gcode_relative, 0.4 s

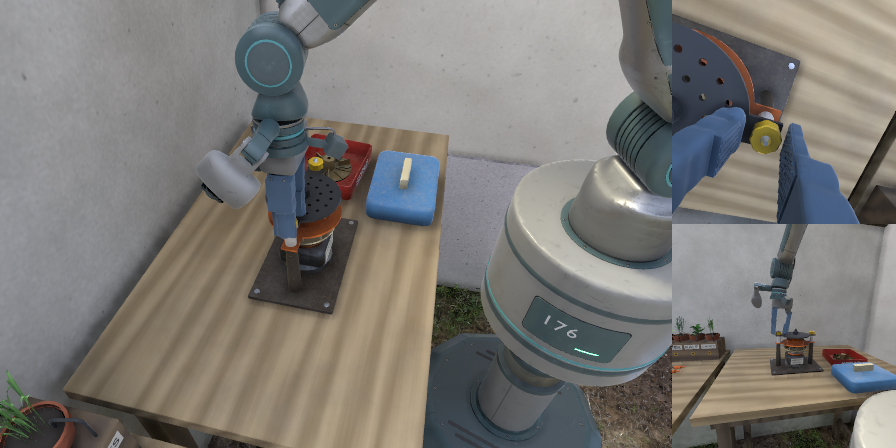R 355 -428 169, 9 4 -99, 93 35 10, 34. Base. Camera 711 -124 620, -61 -38 -69, -52 85 0

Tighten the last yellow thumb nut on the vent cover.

G91 G1 X-5.0 Y3.2 Z0.5 A0.0 B-0.4 C24.7 S34.0
